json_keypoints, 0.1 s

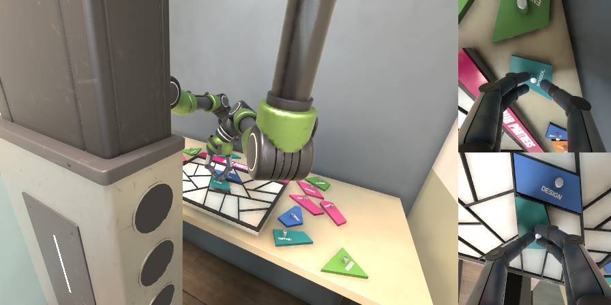R 350 42 863, 2 -2 -100, 49 -87 3, 0, tips 0 -7 145, 12 9 147, -12 9 147. L 642 158 843, 0 0 -100, 87 -49 0, 16, tips 0 17 146, 12 -16 147, -12 -16 147. Base. Camera -284 -296 1267, 83 40 -40, 46 -88 8
{"right": {"points": [347.3, 44.4, 982.9, 345.2, 50.5, 862.6, 354.9, 33.0, 863.3], "thumb": [0.0, -7.4, 145.0], "index": [11.5, 9.1, 146.8], "middle": [-11.5, 9.3, 146.8]}, "left": {"points": [641.5, 158.9, 963.2, 657.4, 149.6, 843.3, 626.2, 167.3, 843.2], "thumb": [0.0, 17.1, 145.6], "index": [11.5, -16.2, 146.9], "middle": [-11.5, -15.5, 146.8]}, "base": [0.0, 0.0, 0.000]}

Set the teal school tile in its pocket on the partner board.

{"right": {"points": [344.9, 45.5, 972.3, 344.2, 51.2, 852.0, 353.5, 33.5, 852.8], "thumb": [0.0, -4.8, 143.9], "index": [11.5, 7.6, 146.0], "middle": [-11.5, 7.1, 146.4]}, "left": {"points": [641.7, 157.9, 949.3, 653.9, 150.8, 829.4, 630.3, 164.1, 829.3], "thumb": [0.0, 12.1, 145.6], "index": [11.5, -10.2, 146.9], "middle": [-11.5, -9.5, 146.8]}, "base": [0.1, 0.0, 0.000]}
